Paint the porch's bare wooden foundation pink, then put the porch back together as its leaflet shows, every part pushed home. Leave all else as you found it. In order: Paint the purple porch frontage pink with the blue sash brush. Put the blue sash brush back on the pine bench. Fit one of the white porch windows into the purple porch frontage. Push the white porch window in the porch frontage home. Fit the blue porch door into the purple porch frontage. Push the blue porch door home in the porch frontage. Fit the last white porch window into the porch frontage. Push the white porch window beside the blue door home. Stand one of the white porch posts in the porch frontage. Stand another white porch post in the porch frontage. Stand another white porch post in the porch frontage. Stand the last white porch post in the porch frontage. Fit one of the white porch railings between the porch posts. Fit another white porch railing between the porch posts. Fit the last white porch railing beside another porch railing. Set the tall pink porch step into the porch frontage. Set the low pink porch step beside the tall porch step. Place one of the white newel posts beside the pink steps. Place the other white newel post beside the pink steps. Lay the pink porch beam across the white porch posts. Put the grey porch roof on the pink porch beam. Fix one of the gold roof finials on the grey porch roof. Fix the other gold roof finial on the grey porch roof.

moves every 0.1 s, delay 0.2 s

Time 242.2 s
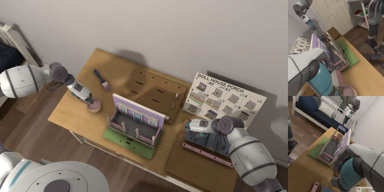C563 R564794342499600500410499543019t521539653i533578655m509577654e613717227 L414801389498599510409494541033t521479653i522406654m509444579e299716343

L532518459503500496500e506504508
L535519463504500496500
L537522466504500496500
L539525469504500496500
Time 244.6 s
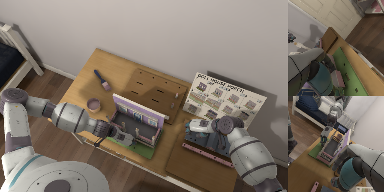C563 R564794342499600500410499543019t521539653i533578655m509577654e613717227 L474848350518593532409503542033t521479653i522406654m509444579e338756369

L500503499
L500503500
hold
hold
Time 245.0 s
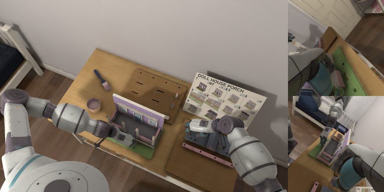C563 R564794342499600500410499543019t521539653i533578655m509577654e613717227 L474849350518593532409504542033t521479653i522406654m509444579e338757369

hold
L500501500
L500502500501499501500
L500503500
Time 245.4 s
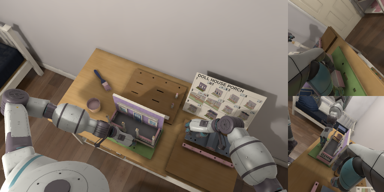C563 R564794342499600500410499543019t521539653i533578655m509577654e613717227 L474849350518593532409504542033t521479653i522406654m509444579e338757369

L500503500t501488498i502513498
L500502500t500496500i500504500
Lt500501500i500499500
hold
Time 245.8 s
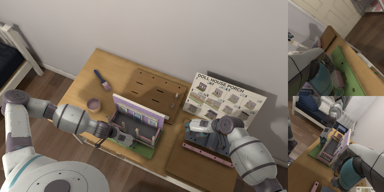C563 R564794342499600500410499543019t521539653i533578655m509577654e613717227 L474850350517593533409502541034t521479653i521406654m509444579e338758368

Li500499500
Lt500501500
Lt500503500i500497500
Lt500507500i500493500m500501504
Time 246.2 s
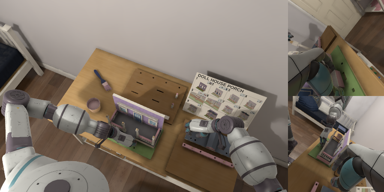C563 R564794342499600500410499543019t521539653i533578655m509577654e613717227 L474850350517593533409502541036t521481653i521404654m509444579e338758368

Li500493500m500502508
Li500496500m500502509
Lm500500507
Lm500500506
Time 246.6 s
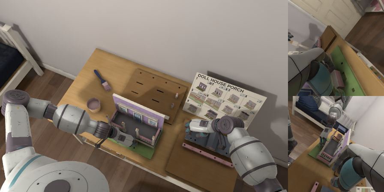C563 R564794342499600500410499543019t521539653i533578655m509577654e613717227 L474850350517593533409502541045t521487653i521397654m509446585e338758368

hold
hold
Rt500498501i500502501
Rt500488502i499515503m499491493
